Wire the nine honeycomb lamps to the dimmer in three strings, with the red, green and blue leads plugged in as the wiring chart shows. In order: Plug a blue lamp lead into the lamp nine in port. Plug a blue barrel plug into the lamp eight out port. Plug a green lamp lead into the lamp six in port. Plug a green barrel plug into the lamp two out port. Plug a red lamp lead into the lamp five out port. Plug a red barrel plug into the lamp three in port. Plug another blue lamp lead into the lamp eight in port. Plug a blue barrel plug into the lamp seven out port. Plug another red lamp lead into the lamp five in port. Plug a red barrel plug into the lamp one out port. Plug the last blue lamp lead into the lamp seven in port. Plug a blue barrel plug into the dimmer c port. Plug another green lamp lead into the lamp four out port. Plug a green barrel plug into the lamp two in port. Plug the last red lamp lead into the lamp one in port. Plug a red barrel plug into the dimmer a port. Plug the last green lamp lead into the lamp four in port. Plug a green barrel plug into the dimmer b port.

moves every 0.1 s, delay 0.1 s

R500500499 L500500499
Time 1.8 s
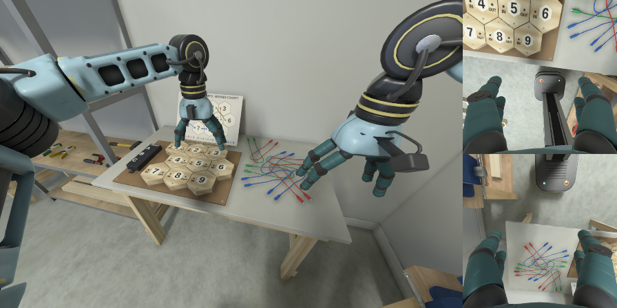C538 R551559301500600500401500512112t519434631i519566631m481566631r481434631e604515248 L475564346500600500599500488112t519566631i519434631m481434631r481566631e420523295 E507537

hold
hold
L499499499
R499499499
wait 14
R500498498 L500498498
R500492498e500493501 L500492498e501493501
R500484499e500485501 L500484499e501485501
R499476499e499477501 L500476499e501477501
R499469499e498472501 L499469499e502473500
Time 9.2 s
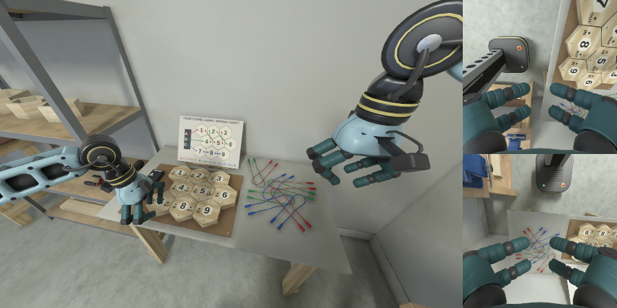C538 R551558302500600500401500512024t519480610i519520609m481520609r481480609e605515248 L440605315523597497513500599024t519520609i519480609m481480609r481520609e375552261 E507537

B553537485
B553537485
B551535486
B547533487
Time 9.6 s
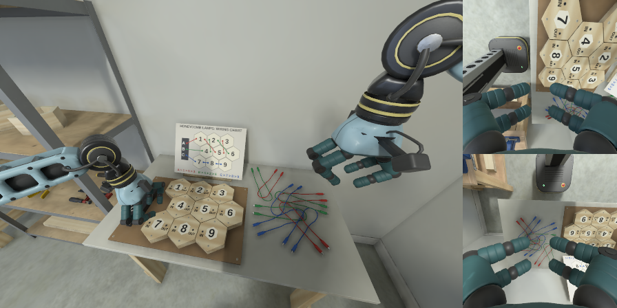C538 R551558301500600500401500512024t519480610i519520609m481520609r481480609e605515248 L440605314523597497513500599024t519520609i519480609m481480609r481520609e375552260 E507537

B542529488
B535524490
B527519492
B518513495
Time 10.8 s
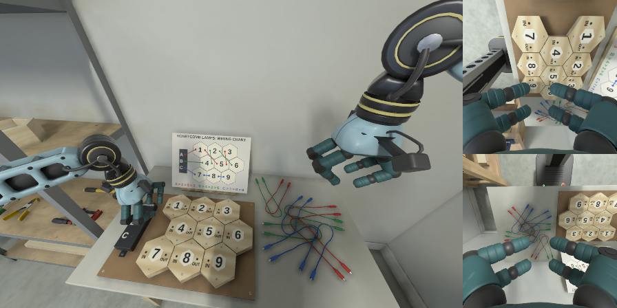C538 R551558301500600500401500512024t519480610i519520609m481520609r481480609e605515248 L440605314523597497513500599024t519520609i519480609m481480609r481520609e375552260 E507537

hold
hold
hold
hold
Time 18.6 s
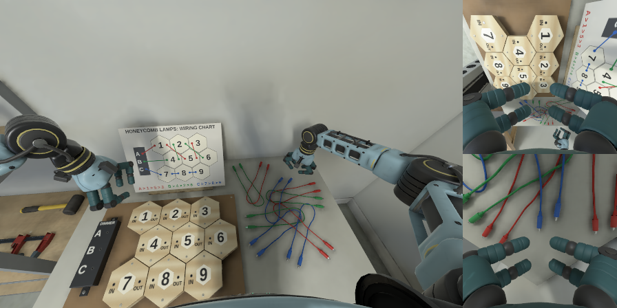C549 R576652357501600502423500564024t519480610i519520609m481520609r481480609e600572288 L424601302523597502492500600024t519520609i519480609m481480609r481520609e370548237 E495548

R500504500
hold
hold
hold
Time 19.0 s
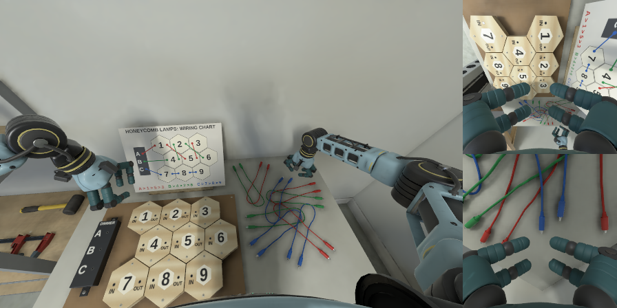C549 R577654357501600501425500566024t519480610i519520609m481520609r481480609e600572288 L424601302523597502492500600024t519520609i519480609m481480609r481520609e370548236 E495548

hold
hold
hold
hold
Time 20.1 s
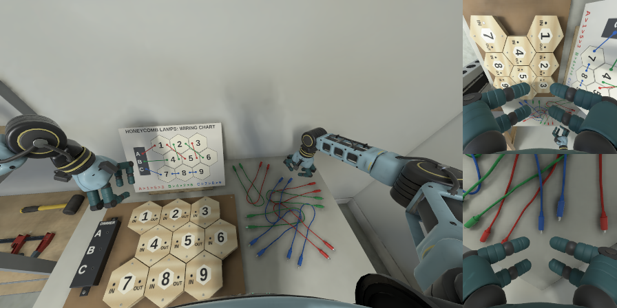C549 R576654357501600501425500566024t519480610i519520609m481520609r481480609e599573288 L424601302523597502492500600024t519520609i519480609m481480609r481520609e370548236 E495548

R499531502
R499537502
R499536501501501500500
R500530500t500505500i500495500m500495500r500505500
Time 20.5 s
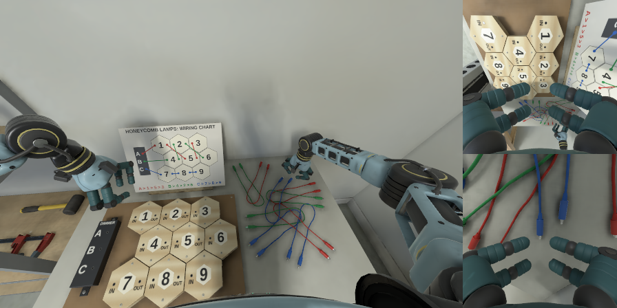C549 R576664358501600501425500566024t519480610i519520609m481520609r481480609e594578290 L424601302523597502492500600024t519520609i519480609m481480609r481520609e370548236 E495548

R500521499
R500513499t500506500i500495500m500495500r500505500
R500507499t500506500i500495500m500495500r500505500
R500504499500500500500t500505500i500495500m500495500r500505500
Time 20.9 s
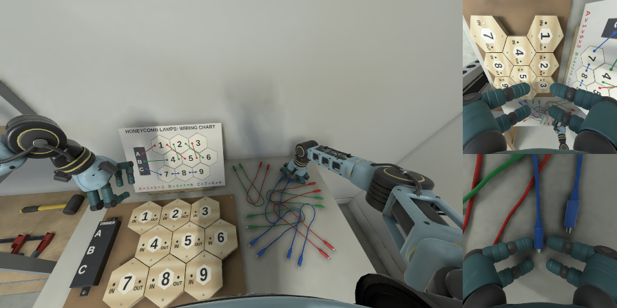C549 R576671358501600502426499567013t519486609i519515609m481515609r481485609e591581291 L424601302523597502492500600024t519520609i519480609m481480609r481520609e370548237 E495548

Rt500505500i500495500m500495500r500505500
Rt500499500i500501500m500495500r500505500
Rm500495500r500505500
Rm500495500r500505500
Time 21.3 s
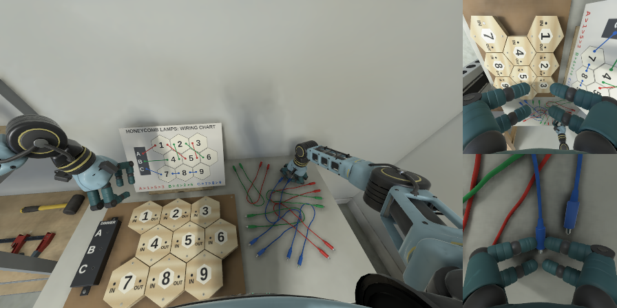C549 R576671359501600501426500567007t519489608i519513608m481510609r481490609e591581292 L424601303523597502492500600024t519520609i519480609m481480609r481520609e371548237 E495548

Rm500499500r500500501
Rt500501500i500497500m500499499r500501499
Rt500503499i500495498m500497497r500503497
Rt500504498i500493497m500495496r500505496
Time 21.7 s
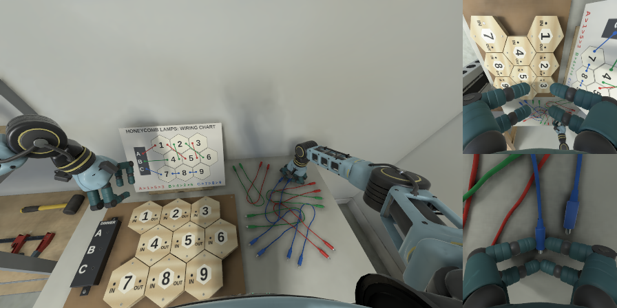C549 R576671359501600502426500567008t519489608i519513608m481507608r481493608e591581291 L424601303523597502492500600024t519520609i519480609m481480609r481520609e371548237 E495548

Ri500494497
hold
Rt500503499
hold
R501500498t500505497i500491495m500492494r500507494e500496502 L506500501t500508503i500492503m500492503r500508503
R501497498t500507496i500489493m500490492r500510492 L515501504
R501492499 L530502508
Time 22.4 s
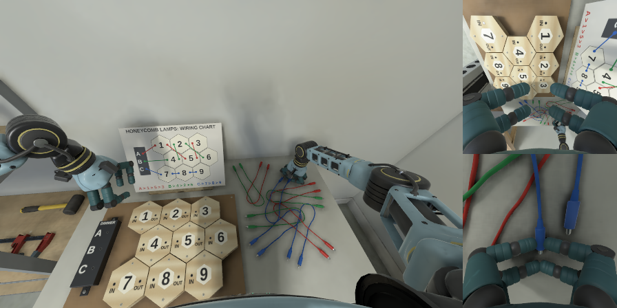C549 R576672359501600501426500567006t519490607i519512607m481506607r481494607e591581291 L424601303523597502492500600027t519522610i519479610m481479610r481522610e371548237 E495548

R501484499t500507496 L547503513
R500474499i500489493 L560504517
R500463499 L568505519e530468562
R500452498501502504500 L571506520
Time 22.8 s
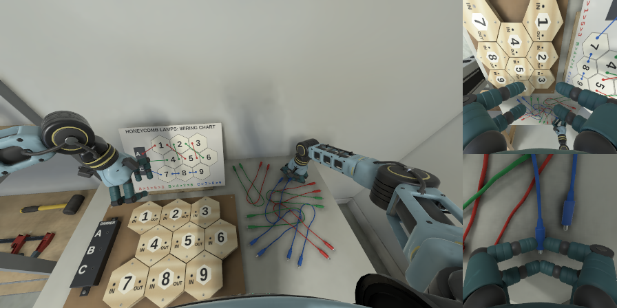C549 R576666358501600502426500567005t519490607i519511607m481505607r481495607e595577290 L440602308522598502492500600039t519528612i519472612m481472612r481528612e377538254 E495548

R499441495502506511500 L571506520
R497434490502510517500 L571506519501499499500
R495431484502511520500 L571506519
R492431480502511520500 L564505517e551492545
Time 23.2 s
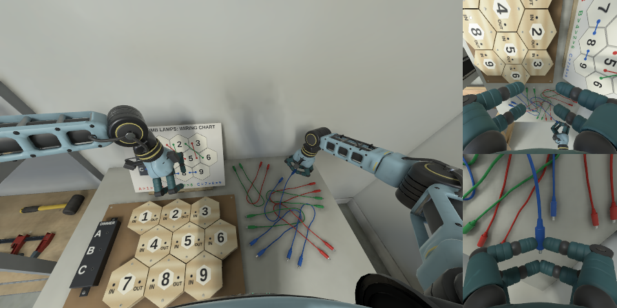C549 R575647356489599505432489572005t519490607i519511608m481505607r481495607e606569282 L463604314521598501492500600039t519528612i519472612m481472612r481528612e392532274 E495548

R490432476501511520500 L551504514
R487434474500510520500 L534502508
R486434472500509520500 L517501504
R484435470499509519500
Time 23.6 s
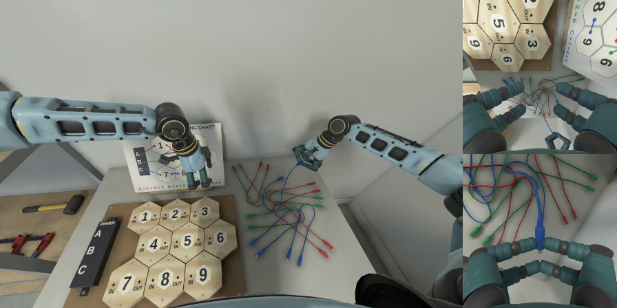C549 R571628350471595509444475579005t519490607i519511608m481505607r481495607e613564274 L478606319521598502492500600039t519528612i519472612m481472612r481528612e402530282 E495548

R483436468499509519500
R483438467498508519500
R483439467498508519500 L499499499500500500500
R483439467497507519500
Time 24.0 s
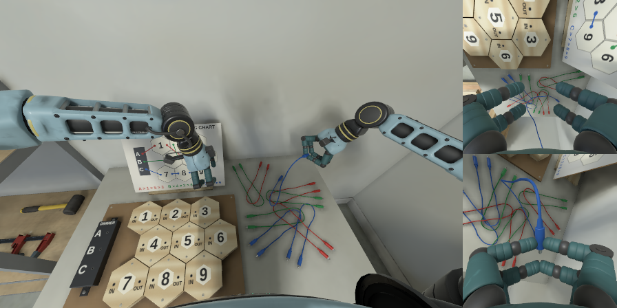C549 R565604339451586514460464584005t519490607i519511608m481505607r481495607e621557259 L480606320522597502491500600039t519528612i519472612m481472612r481528612e403531283 E495548

R483439467497507519500
R482438466497507519500
R482439466496507520500
R482439466496507521500e505493470
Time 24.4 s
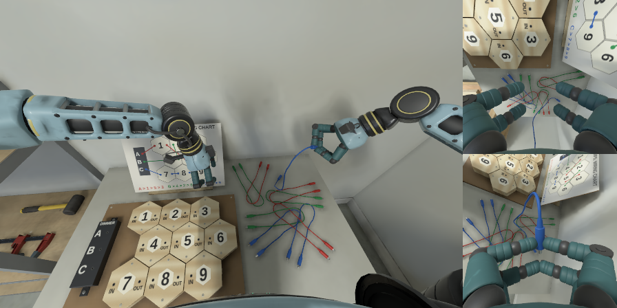C549 R559583329435574517476460588005t519490607i519511608m481505607r481495607e624552247 L480606320522598502492500600039t519528612i519472612m481472612r481528612e403531283 E495548

R483438468495506522500
R484437469495506523500
R484437471494506524500
R486435474493506526500
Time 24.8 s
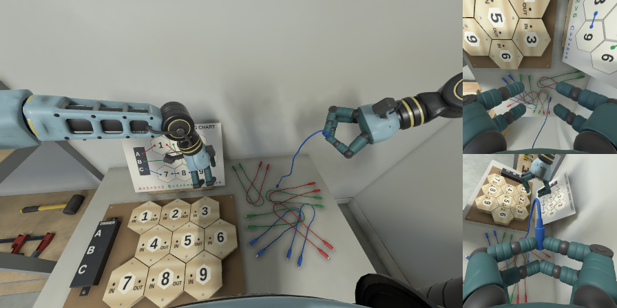C549 R554565320422560519491460591005t519490607i519511608m481505607r481495607e624550240 L480606320522598502491500600039t519528612i519472612m481472612r481528612e403531283 E495548

R488434478492505529500
R490442485493504526500
R490459492
R486474499498501509500
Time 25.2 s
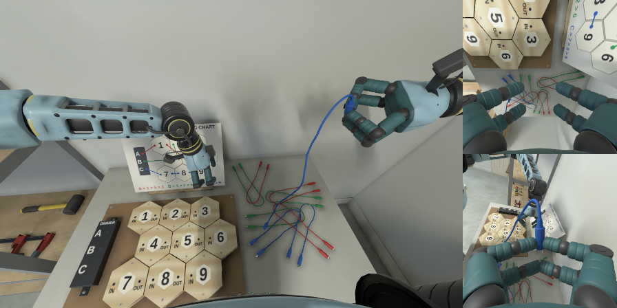C549 R550544313410537521509468594005t519490607i519511608m481505607r481495607e624550233 L480606320522598502491500600039t519528612i519472612m481472612r481528612e403531283 E495548

R481483503 L499500499
R475486505
R470487506
R467487507
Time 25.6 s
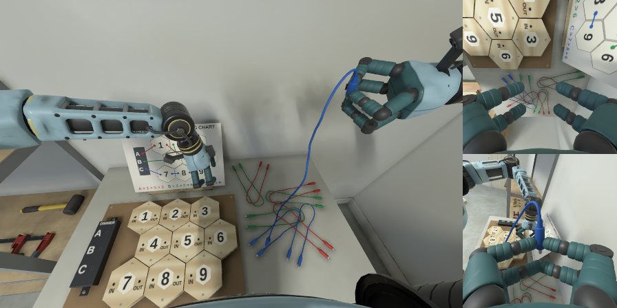C549 R545537313407531521512470595005t519490607i519511608m481505607r481495607e624550237 L480606320522598502491500600039t519528612i519472612m481472612r481528612e403531283 E495548

R465488508
R464488508
R464488508
R463487508
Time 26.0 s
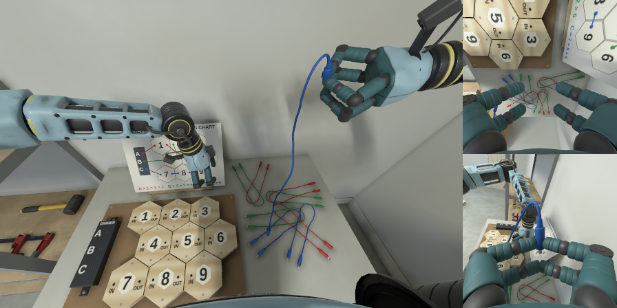C549 R532532317407531521511471595005t519490607i519511608m481505607r481495607e623550252 L480606320522598502491500600039t519528612i519472612m481472612r481528612e403531283 E495548

R464487508
R466488507
R469488506e488494530
R475488505e489493525
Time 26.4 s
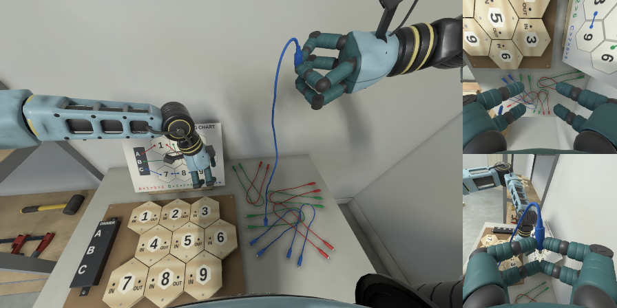C549 R522529320407531521511470595005t519490607i519511608m481505607r481495607e620550262 L480606320522598502491500600039t519528612i519472612m481472612r481528612e403531283 E495548

R481487503
R487490501
hold
hold
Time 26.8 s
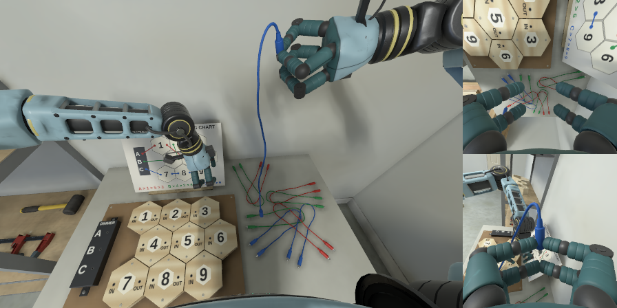C549 R515525321407531521511470595005t519490607i519511608m481505607r481495607e617548269 L480606320522598502491500600039t519528612i519472612m481472612r481528612e403530283 E495548

hold
R499499498
hold
hold
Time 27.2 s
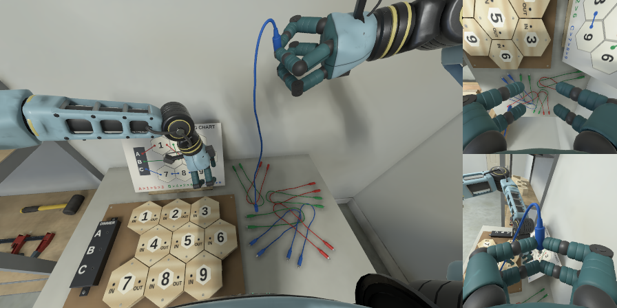C549 R514525321407530521512470595005t519490607i519511608m481505607r481495607e617548270 L480606320522598502491500600039t519528612i519472612m481472612r481528612e403531283 E495548

hold
L499500499
hold
hold
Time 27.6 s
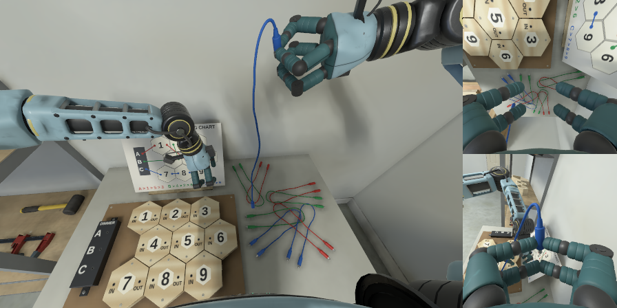C549 R514524321407530521512470595005t519490607i519511608m481505607r481495607e617548269 L480606320522598502491500600039t519528612i519472612m481472612r481528612e403531283 E495548

hold
hold
hold
hold
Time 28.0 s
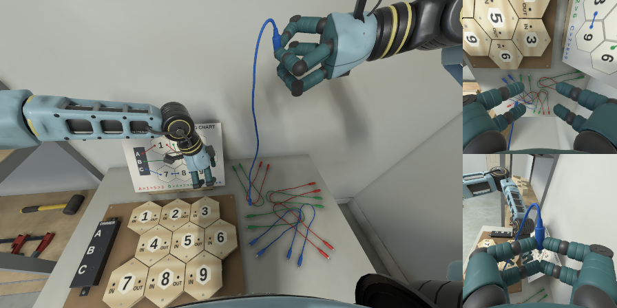C549 R514525321407530521512470595005t519490607i519511608m481505607r481495607e617548269 L480606320522598502491500600039t519528612i519472612m481472612r481528612e403531283 E495548

hold
hold
hold
hold
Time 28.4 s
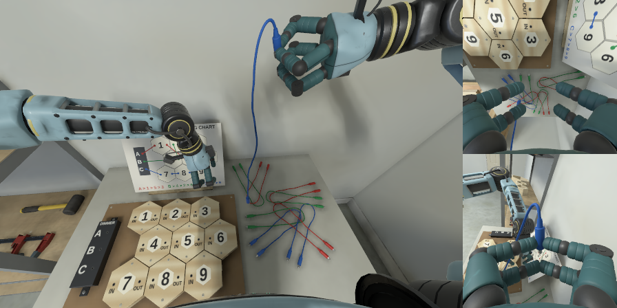C549 R514525321407530521512470595005t519490607i519511608m481505607r481495607e617548269 L480606320522598502491500600039t519528612i519472612m481472612r481528612e403531283 E495548

hold
hold
hold
hold
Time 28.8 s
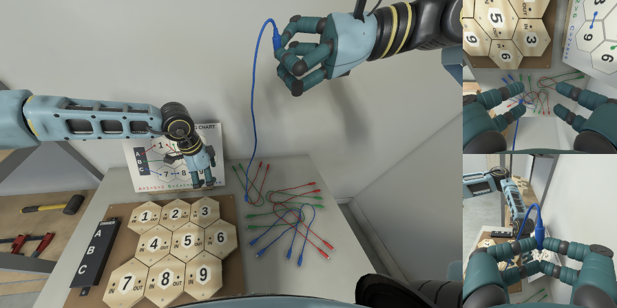C549 R514525321407530521512470595005t519490607i519511608m481505607r481495607e617548269 L480606320522598502491500600039t519528612i519472612m481472612r481528612e403531283 E495548

hold
hold
hold
hold
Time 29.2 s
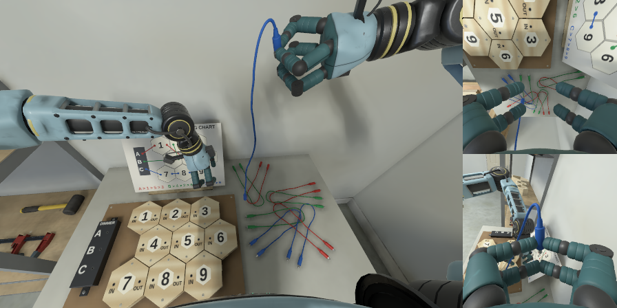C549 R514525321407530521512470595005t519490607i519511608m481505607r481495607e617548269 L480606320522598502491500600039t519528612i519472612m481472612r481528612e403531283 E495548

hold
hold
hold
hold
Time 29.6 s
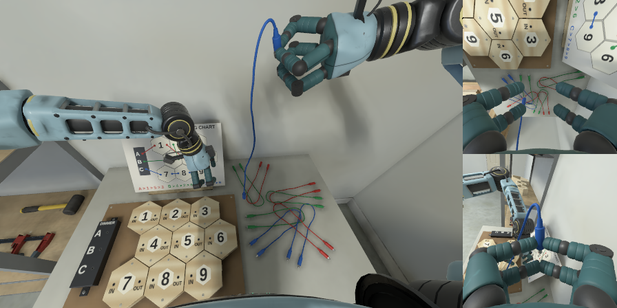C549 R514525321407530521512470595005t519490607i519511608m481505607r481495607e617548269 L480606320522598502491500600039t519528612i519472612m481472612r481528612e403531283 E495548

hold
hold
hold
hold
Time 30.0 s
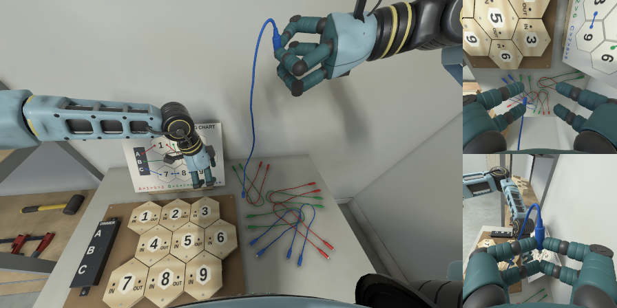C549 R514525321407530521512470595005t519490607i519511608m481505607r481495607e617548269 L480606320522598502491500600039t519528612i519472612m481472612r481528612e403531283 E495548

L504504496t500495497i500505497m500505497r500494497
L510509492t500499499i500502499m500502499r500498499
L520517485t500496498i500507497m500507497r500493497
L529523480i500502498m500502498r500498498
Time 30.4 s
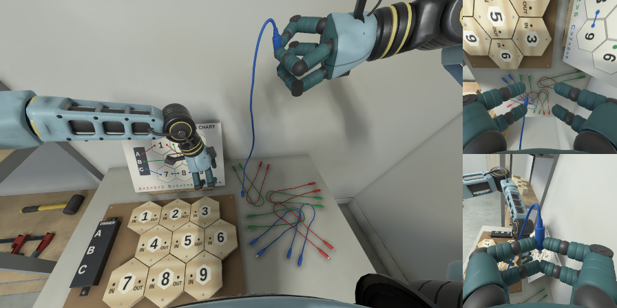C549 R514525321407530521512470595005t519490607i519511608m481505607r481495607e617548270 L481607319522598502491500600034t519525611i519475611m481475611r481525611e404531284 E495548

L533527477500500499500i500502499m500502499
L533527477t500498499i500501499m500501499r500499499
L528522480t500496497i500507497m500507497r500493497
R498499498 L521517484t500497499i500502500m500502500r500498500
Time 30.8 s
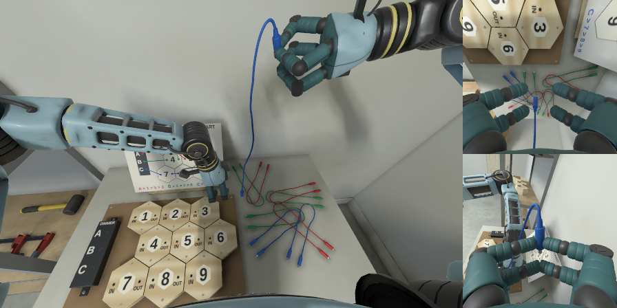C549 R514525321407530521512470595005t519490607i519511608m481505607r481495607e616548269 L493617312522598502491500600028t519522609i519478609m481478609r481522609e414533290 E495548

L513511489t500497498i500504498m500504498r500496498
L507506493t500500501i500499501m500499501r500501501
hold
Lr500502502
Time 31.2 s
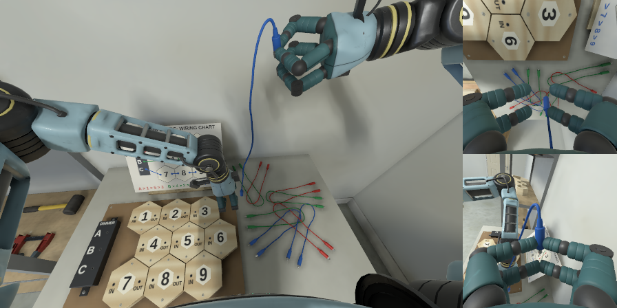C549 R514524321407530521512470595005t519490607i519511608m481505607r481495607e616548270 L497621308522597502491500600022t519520608i519481608m481481608r481519608e418534291 E495548

Li500499501m500499501r500501501
hold
hold
hold
L498501502500500499500
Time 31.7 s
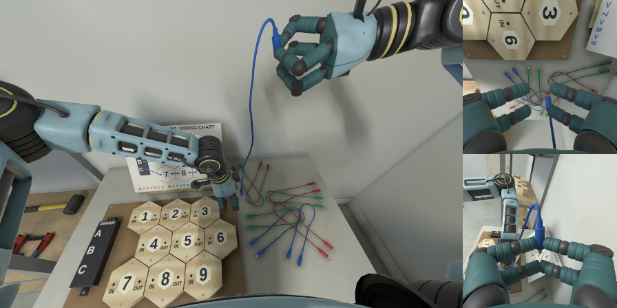C549 R514524321407530521512470595005t519490607i519511608m481505607r481495607e616548270 L498621308523597502491500600024t519520609i519480609m481480609r481520609e418534291 E495548

L497502505500500498500
L495503508500500497500
L495504509500500497500
L496503507
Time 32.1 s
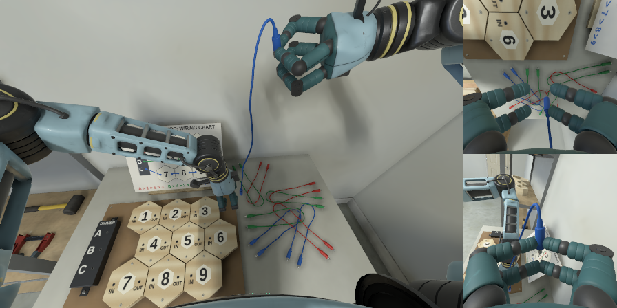C549 R514524321407530521512470595005t519490607i519511608m481505607r481495607e616548270 L497621310525597502491501600024t519520609i519480609m481480609r481520609e416536291 E495548

L497502505
hold
hold
hold
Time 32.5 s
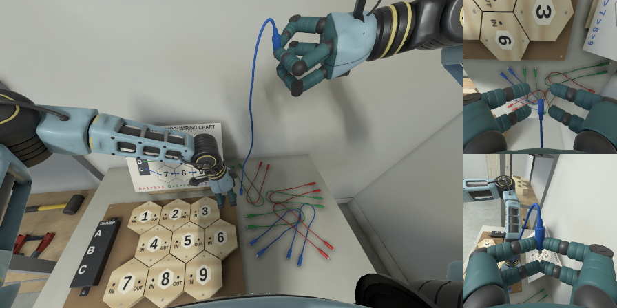C549 R514524321407530521512470595005t519490607i519511608m481505607r481495607e617548270 L496622312526597502491501600024t519520609i519480609m481480609r481520609e416537291 E495548

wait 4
Rt500507496i500489492
hold
hold
hold
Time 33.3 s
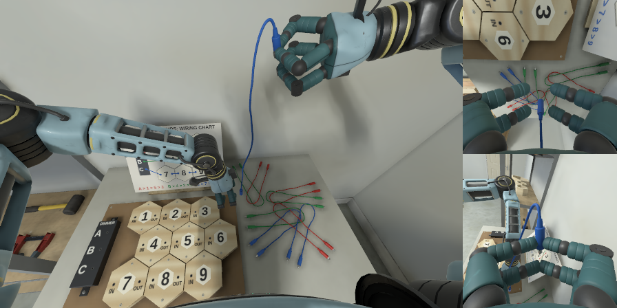C549 R514524321407530521512470595005t519490608i519511608m481505607r481495607e616548270 L496622312526597502491501600024t519520609i519480609m481480609r481520609e416537291 E495548

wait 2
L504499499
L508499500501500501500
L513499501
L515499501t500495500i500505500m500505500r500495500
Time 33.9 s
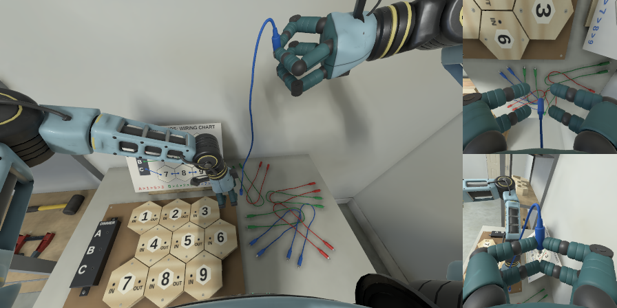C549 R514524321407530521512470595005t519490608i519511608m481505607r481495607e617548270 L498622312525597502491500600024t519520609i519480609m481480609r481520609e418536292 E495548

L513500501
L510500500t500495500i500505500m500505500r500495500
Lt500495500i500505500m500505500r500495500
Lt500495500i500505500m500505500r500495500
